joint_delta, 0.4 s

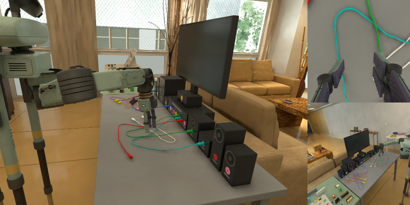R joints 67 108 -86 121 99 -84 88, 662 -51 89, 13 -8 -99, 55 84 0, 48. Torso joints 586. Base. Camera 477 -856 487, 23 92 -32, 97 -23 4

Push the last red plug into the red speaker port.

R631510532606500497595506 B500500500
